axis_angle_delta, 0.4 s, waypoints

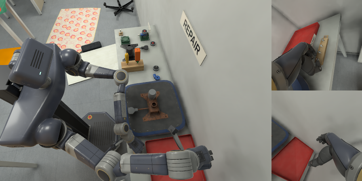R 681 -319 375, 0 0 -100, 98 21 0, 88, tips 15 -4 124, 21 99 126, 4 99 125, -12 99 122, -28 99 105. L 446 -253 17, 3 -3 -100, -72 69 -4, 11, tips 17 -29 106, 17 -65 108, 6 -43 73, -10 -40 65, -21 -39 59. Base. Camera 460 -374 1039, 0 49 -87, 100 -3 -2

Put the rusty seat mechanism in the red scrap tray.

right position: -2.0 10.9 -1.8; rotation: 0.95 0.17 -0.27 3.9; gripper: 8.8; thumb: 0.0 0.0 0.0; middle: 0.0 0.0 0.0; ring: 0.0 0.0 0.0; little: 0.0 0.0 0.0
left position: -0.5 3.6 7.2; rotation: -0.06 0.12 0.99 3.3; gripper: 1.0; thumb: 0.0 0.0 0.0; index: 0.0 0.0 0.0; middle: 0.0 0.0 0.0; ring: 0.0 0.0 0.0; little: 0.0 0.0 0.0
